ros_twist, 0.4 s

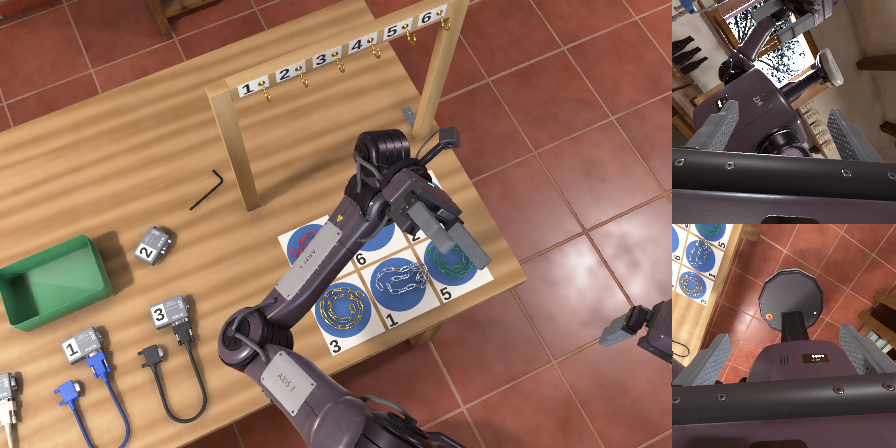R 306 34 1366, 0 0 -100, 0 -100 0, 110. L 346 272 1272, -48 -81 34, -33 52 78, 90. Camera 43 288 2063, 30 17 -94, 51 -86 1

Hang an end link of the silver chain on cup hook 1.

right_twist: {linear: {x: 0.000, y: 0.000, z: 0.000}, angular: {x: 0.00, y: 0.00, z: 0.00}}
right_gripper: {position: 0.110}
left_twist: {linear: {x: 0.082, y: -0.041, z: -0.182}, angular: {x: 0.45, y: 0.10, z: 0.48}}
left_gripper: {position: 0.090}
